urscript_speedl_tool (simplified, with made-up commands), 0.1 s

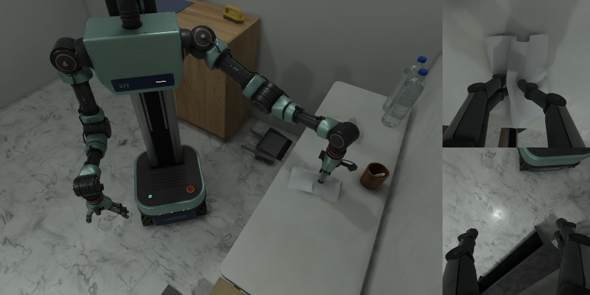R -458 1033 518, 0 100 0, 98 0 21, 126, tips 0 -75 146, 12 74 147, -12 74 147. L 390 843 584, 0 100 0, -55 0 -84, 4, tips 0 11 145, 12 -10 147, -12 -10 146. Camera 1632, 1 75 66, 100 -1 0

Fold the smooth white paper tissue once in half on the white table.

right: speedl(in_tool([0.000, 0.000, 0.000, 0.00, 0.00, 0.00]), a=5)
right: rq_move(0)
right: set_thumb([0.000, 0.000, 0.000])
right: set_index([0.000, 0.000, 0.000])
right: set_middle([0.000, 0.000, 0.000])
left: speedl(in_tool([0.005, -0.004, -0.036, 0.00, 0.00, 0.00]), a=5)
left: rq_move(248)
left: set_thumb([0.000, 0.000, 0.000])
left: set_index([0.000, 0.000, 0.000])
left: set_middle([0.000, 0.000, 0.000])
